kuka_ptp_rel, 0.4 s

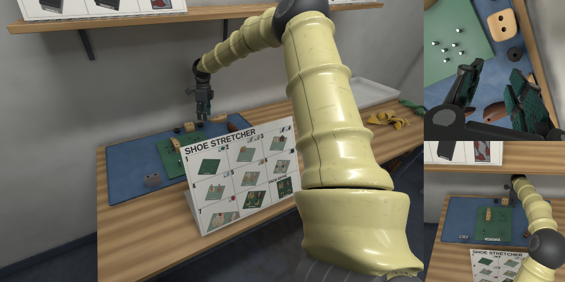R joints 127 30 15 74 -35 -59 -37, 877 -449 115, -1 0 -100, 68 -73 -1, 45. Torso joints 580. Base. Head -31 39. Camera 124 -46 639, 66 -40 -63, -51 -86 0

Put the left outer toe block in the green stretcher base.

PTP_REL {A1 -6.91, A2 5.03, A3 5.30, A4 -12.82, A5 -3.51, A6 -6.07, A7 -31.48}
